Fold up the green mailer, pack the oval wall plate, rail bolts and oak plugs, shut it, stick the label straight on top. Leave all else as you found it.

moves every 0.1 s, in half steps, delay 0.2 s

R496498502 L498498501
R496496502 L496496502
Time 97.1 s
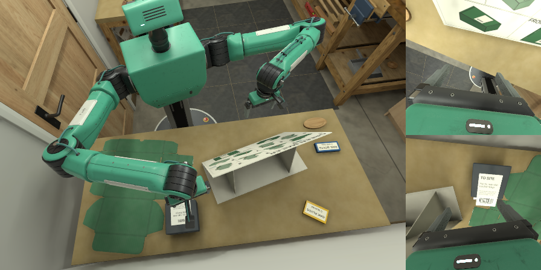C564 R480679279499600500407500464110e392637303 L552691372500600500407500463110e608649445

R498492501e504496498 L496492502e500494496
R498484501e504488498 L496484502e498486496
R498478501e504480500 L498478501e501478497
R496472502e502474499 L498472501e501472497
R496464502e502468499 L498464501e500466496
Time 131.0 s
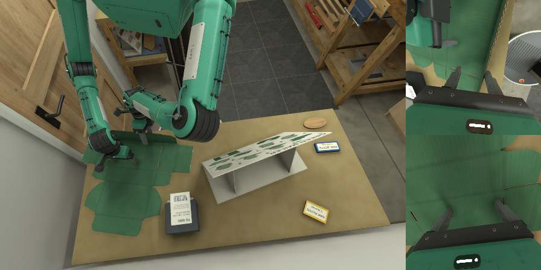C564 R398720329500600499401500511100e359659413 L426704347496593464510537593056e491610314

L497522453487498502500
L498528461489500501500
L498530470489500501500e490510507
L501530479
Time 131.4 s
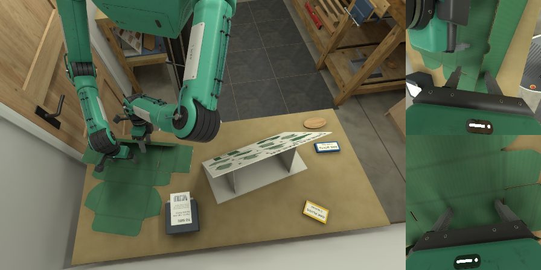C564 R398720329500600499401500511100e359659413 L425708338495590456509545589055e491610314

L502534481
L502538481
L501538484e506532513
L501536484e512538516
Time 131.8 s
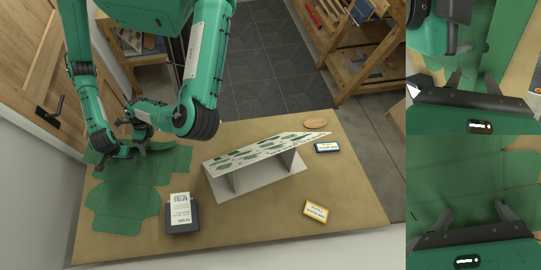C564 R398720329500600499401500511100e359659413 L425710336495589455509545589053e491611314

L502536486e512538516
Le505530515
L503534487
hold
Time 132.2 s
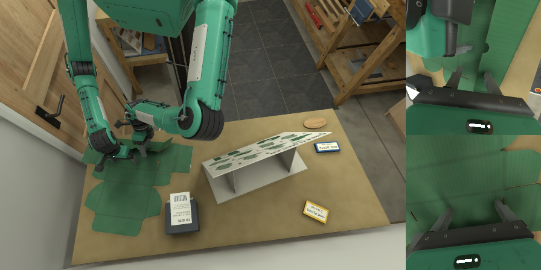C564 R398720329500600499401500511100e359659413 L425711336495589455509545589053e494615315

L502520495
L504498503500500500500
L504476512508500498500
L505460524519500497500
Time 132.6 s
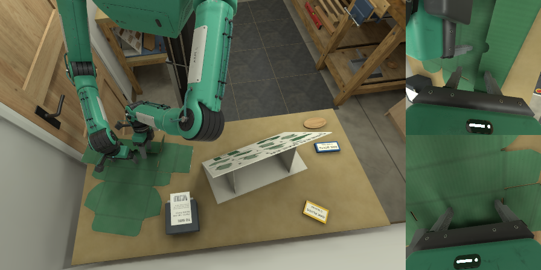C564 R398720329500600500401500511100e359659413 L425711335495590457509544589055e494615316

L506448539528500497485
L506442557532500498500e516468483
L508440572534498497460e514472487
L525456582531500496460e523488493
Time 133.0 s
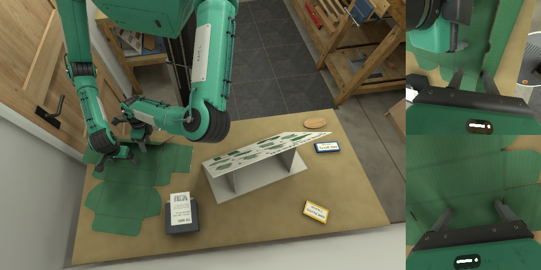C564 R398720329500600500401500511100e359659413 L426702343497596472510528596040e498609312

L546478584528500497500e536504500
L561498584525500497500e545516505
L564514576521500498500e545522509
L549546550515500499500
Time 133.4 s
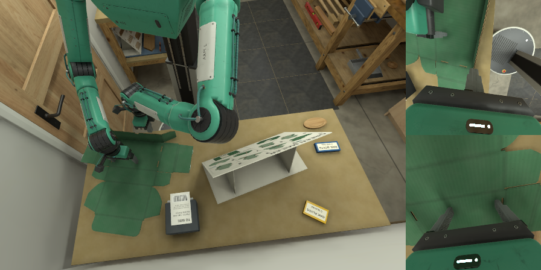C564 R398720329500600500401500511100e359659413 L434696359499600492510508599000e505609312

L535574521508500498500
L524590504
L520588499
L513556498
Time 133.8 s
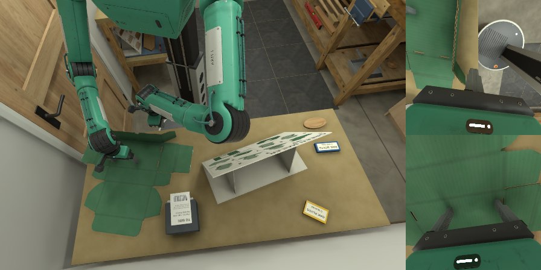C564 R398720329500600500401500511100e359659413 L443712366500600500510500599000e511617316

L504520498
hold
hold
L521500483501502502500e521482492
